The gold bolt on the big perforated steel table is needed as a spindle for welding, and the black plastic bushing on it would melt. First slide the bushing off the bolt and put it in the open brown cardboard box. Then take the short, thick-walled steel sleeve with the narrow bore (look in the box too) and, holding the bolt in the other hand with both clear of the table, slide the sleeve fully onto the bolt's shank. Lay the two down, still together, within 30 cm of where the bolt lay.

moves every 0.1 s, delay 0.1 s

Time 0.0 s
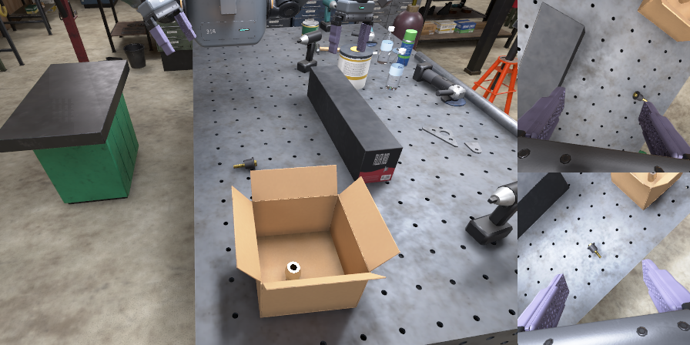C542 R447584479548586482457505410094e358544538 L566591486495599485411489457094e578529571

hold
B504498503
B514492512
B526484523
B538478533
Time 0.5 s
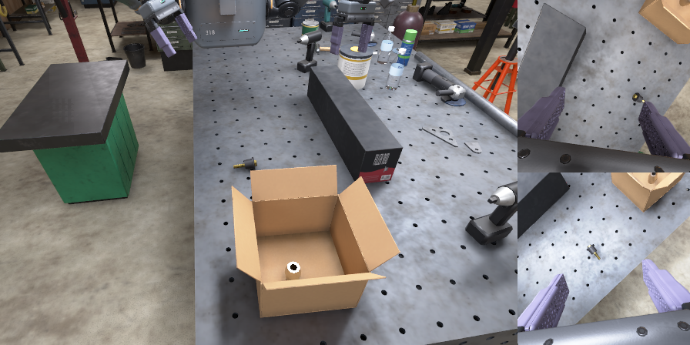C542 R449584475548586483459505409094e358544534 L567591484495599485412489455094e577529570

B546474539
B550473542
B548473542
B543476538
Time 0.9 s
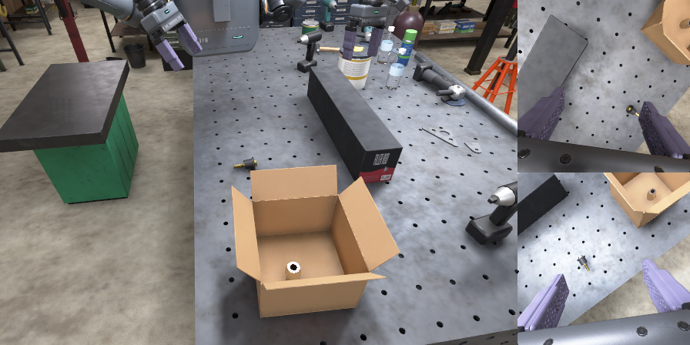C542 R458584451550586489470505405094e360544501 L574591475497599484418489444094e574529562

B534480530
B523487520
B510495509
hold
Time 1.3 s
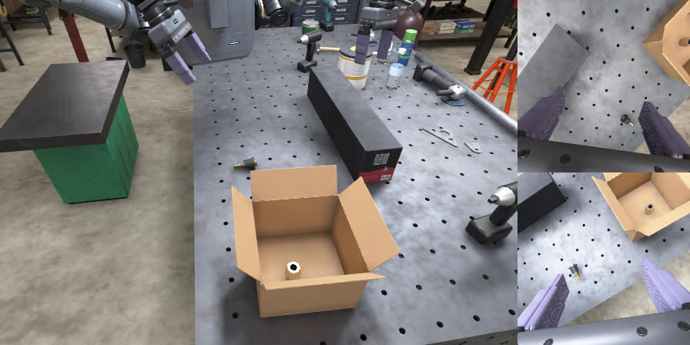C542 R465584436551586493478505403094e365544474 L579590469498599484423489438094e572529555

hold
hold
hold
hold
L496504500500503500460
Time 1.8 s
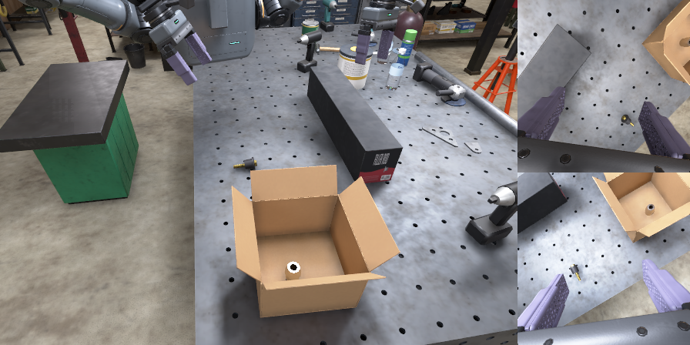C542 R466584437551586493478505403094e365544474 L579591470499599484422489438094e572529555

L492509501499506500460
L486516502499511500460
L481521503498515500500
L477524503498517500500
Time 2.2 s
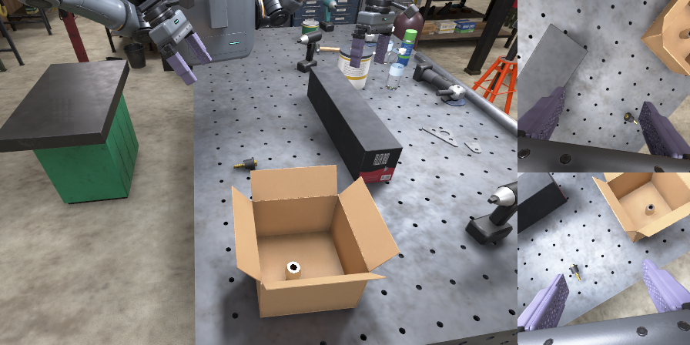C542 R466584437551586493478505403094e365544474 L576595470497599483417488446094e575530557

L477525503498518499466
L476526503498518500500
L476526504498518500500
L476525503498518500500e512516500
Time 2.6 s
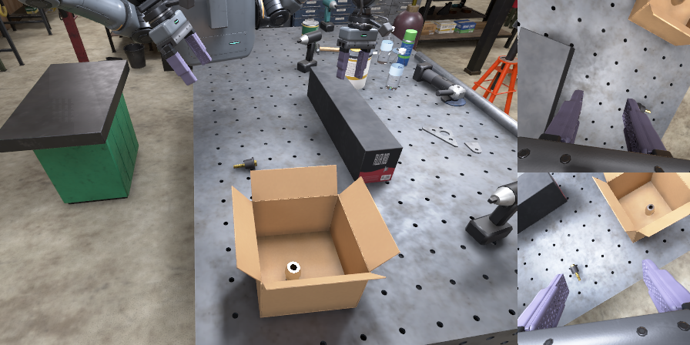C542 R465584437551586493478505403094e365544474 L566606472493598482405488470051e580535560

L477525503498517500500
L477525504498517500500
L476525503498518500500
L477526503498518500500
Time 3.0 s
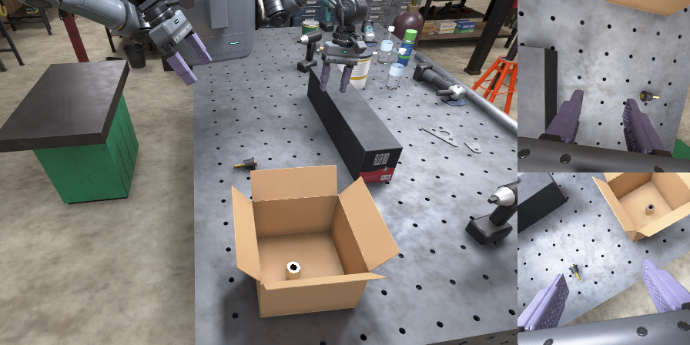C542 R466584437551586493478505403094e365544474 L555617474489598481401488497051e584540559

L477525504498518500500
L477525504498518500500
L476526504498518500500e505515489
L476525504497518500500e505516489
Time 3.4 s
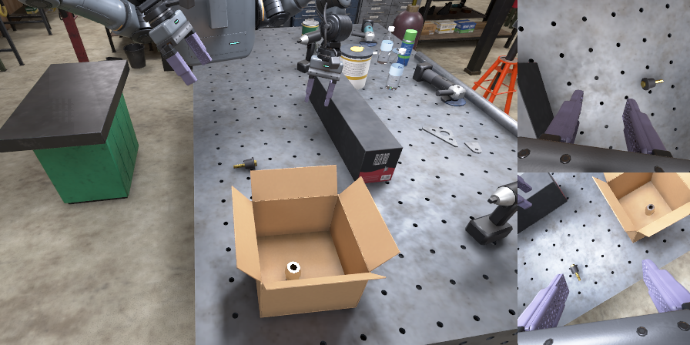C542 R466584437551586493478505403094e365544474 L545628475484597482404489525051e585544556

L477525504497518500500
L477525503498517500500
L477525503498517500500
L477525504498518499500
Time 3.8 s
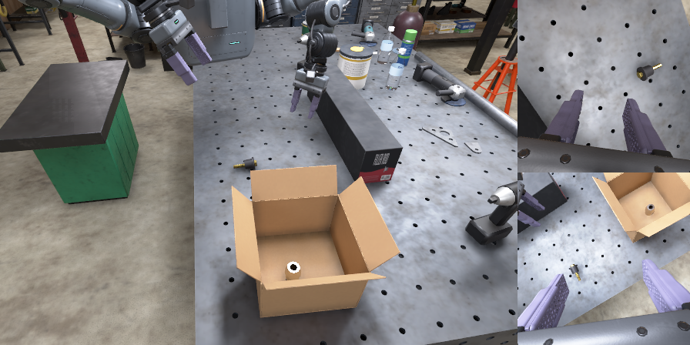C542 R466584437551586493478505403094e365544474 L534640477479597484414490550051e586550550

L477526505498518499500
L477526504498518500500
L477525504498518500500
L477525504498517500500e491507480
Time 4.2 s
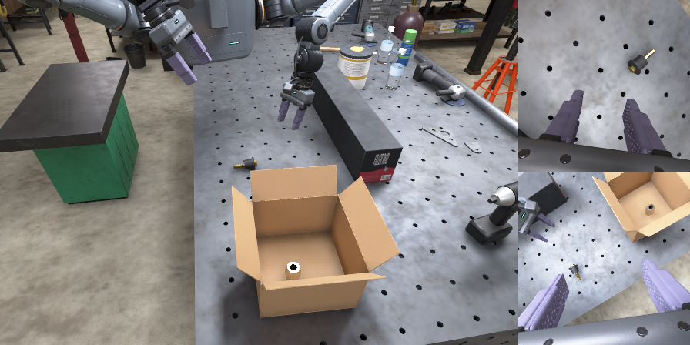C542 R466584437551586493478505403094e365544474 L524651479476596487431493572051e584554542

L477525504498517500500
L477525504498518500500
L477526504498518500500
L477525504498518500500
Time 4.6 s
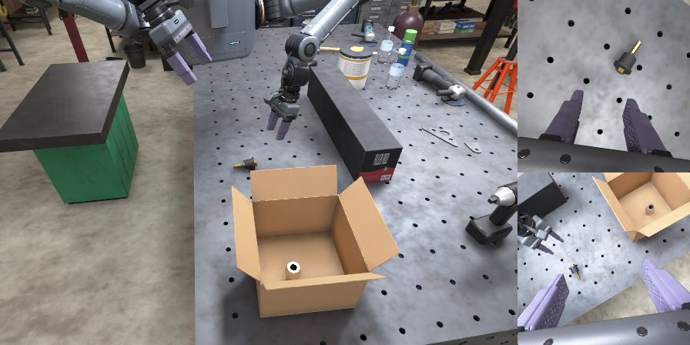C542 R466584437551586493478505403094e365544474 L514662481474596491454495588051e579558533

L477525504498517499500
L478525504498517499500
L479523504498516500500
L484517503498512500500
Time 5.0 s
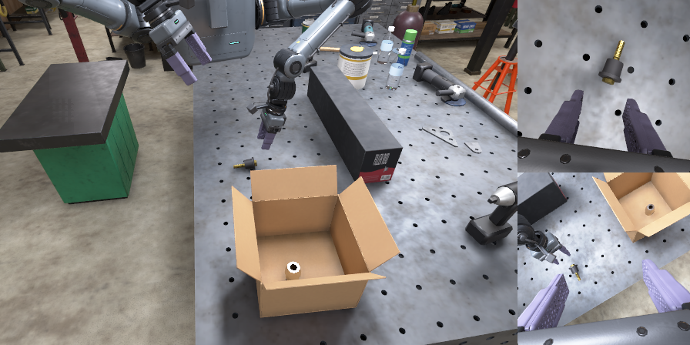C542 R466584437551586493478505403094e365544474 L504674484473596496479498598051e572564523

L491511502499508500500
L496505501
L499501500500501500500
hold
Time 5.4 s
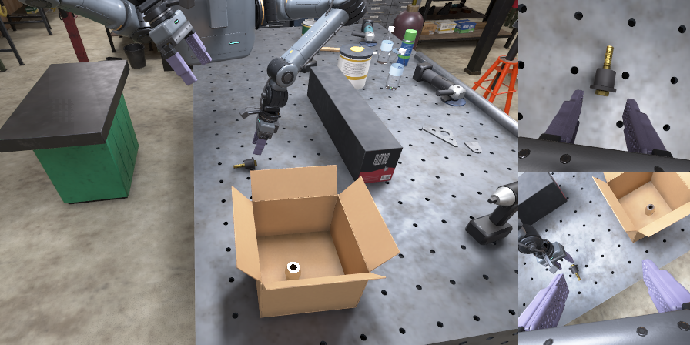C542 R466584437551586493478505403094e365544474 L499679485472596498492500600051e569567519

hold
L501502500497500499483e499497500
L501506500495500498500e500499500
L502511500491501496500e503509500
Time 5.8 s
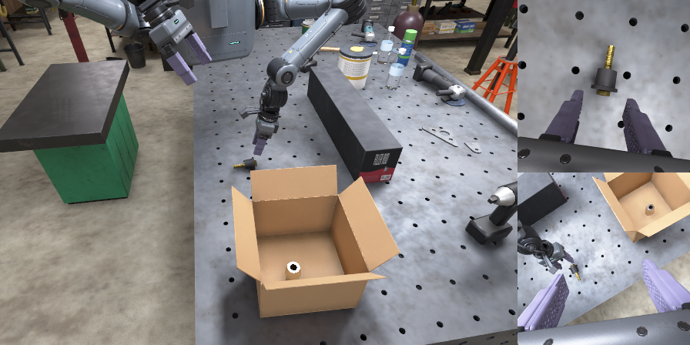C542 R466584437551586493478505403094e365544474 L499680485473596495493503600051e568567519

L503515499487502494500e508519501
L504516499485502494500e509524502
L504517499485502494500e507525501
L504518500486502494500e503523499
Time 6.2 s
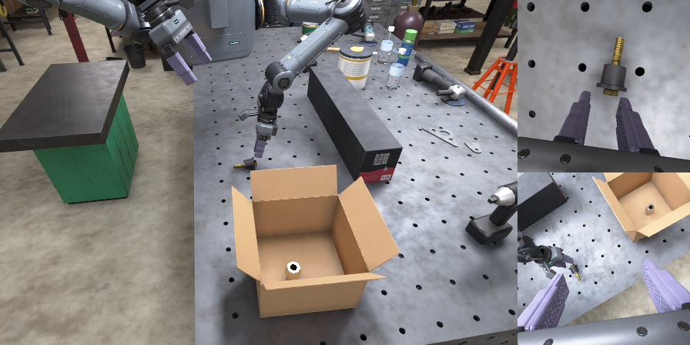C542 R466584437551586493478505403094e365544474 L501686484480595477496522597034e571573519

L503518499488501495500e504526500
L501519500493500497500e505529502
L499519500497500498500e500524500
L499515500
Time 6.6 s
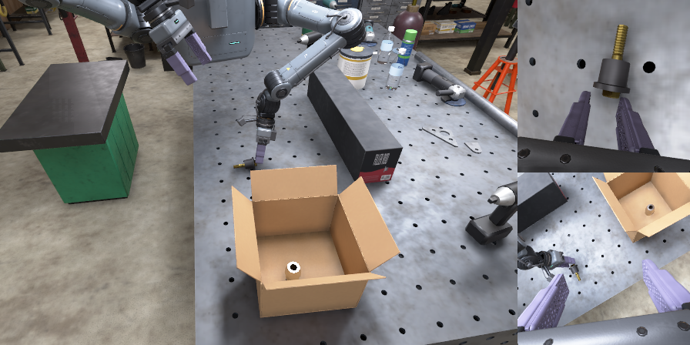C542 R466584437551586493478505403094e365544474 L501695484486592464499536593034e573585519

L498509500
L500505499
hold
hold
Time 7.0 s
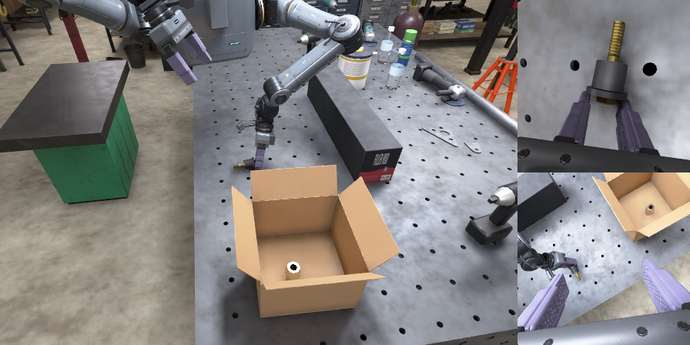C542 R466584437551586493478505403094e365545474 L501698484486592464500537593034e572589519

L500499500500500501465
hold
L500500500
hold
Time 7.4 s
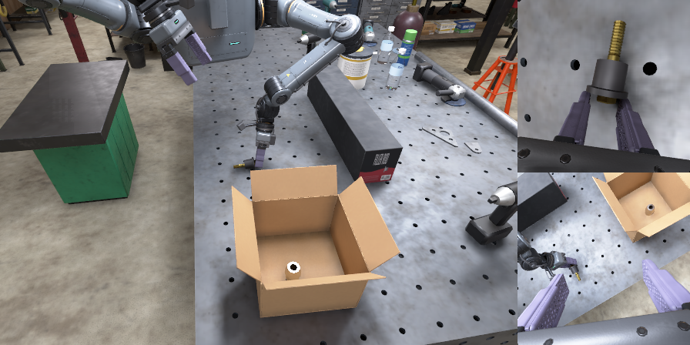C542 R466584437551586493478505403094e365545474 L501698484485592464499537593034e573589519

hold
hold
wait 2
R501504502502501499466 L499500501500500502500e506504505
R501510504505502497500 L499499501500500505500e513508513
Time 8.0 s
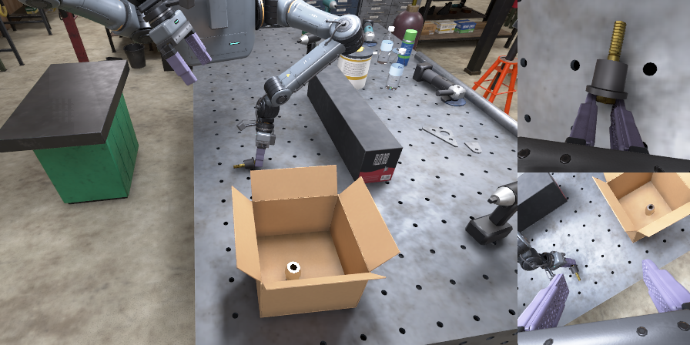C542 R466584437551586493478505403094e365545474 L501698484485592464499537593020e573589519

R502518507509504495500 L499498500499500510500e524513525
R503524509512505493500 L499496499499500514500
R504528510513506492500 L500491500499500515500
R504529510514507492500 L499482499498500516500
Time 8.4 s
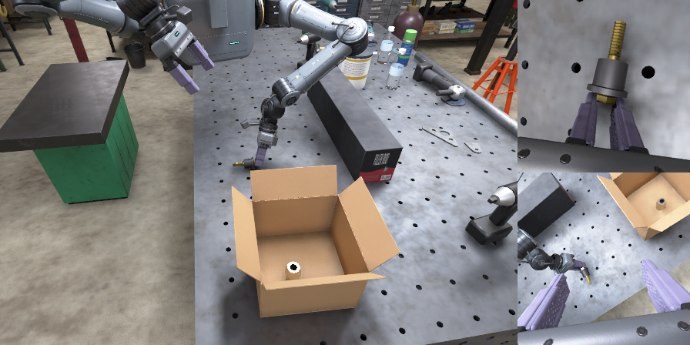C542 R466591440556583500473519405086e361552472 L501698484473589464494536593020e581594528

R504529511514507492500 L500469497500498514500
R504528511514506492500 L501459494504496511500
R503528510514506492500 L501460489508494506500
R503529510514506492500 L501467487512492502500
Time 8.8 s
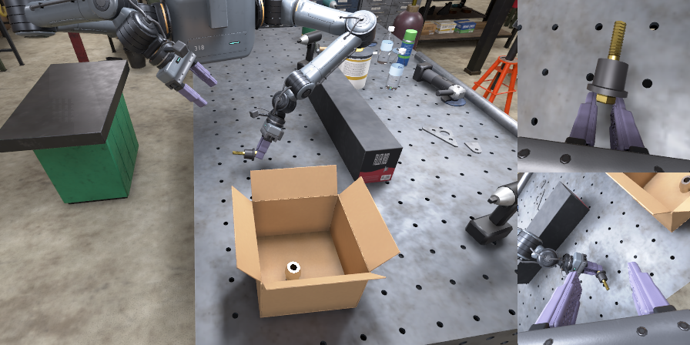C542 R468604444567574511468541415060e354564471 L501685483457583464485533593020e589590538

R503528510514507491500 L501470486514491501500
R503528509514507491500 L502470485514491500500
R503528509514506492500 L502472486513491500500
R504528509514506492500e489518505 L502474486512492500500
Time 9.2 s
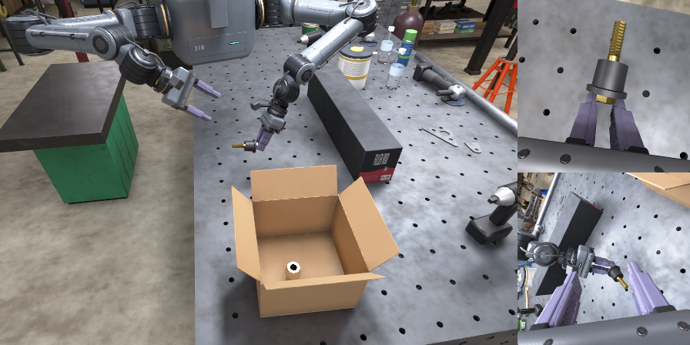C542 R470617449577561518467563429060e348576473 L501671477460588475472514595020e585579533

R503528510514507492500 L502480490509494500500
R503528510514507492500 L500487494506496500500
R503528509514506492500 L500494497
R503528508514506492500 L500498499
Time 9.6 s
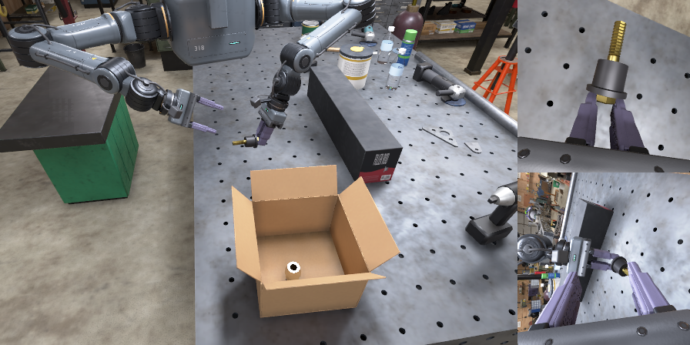C542 R472629453586546521470580448060e344585476 L502662472462591485463500593020e581573529

R503528508514507492500
R503528508514507491500
R503528508514507491500
R502528509514506492500
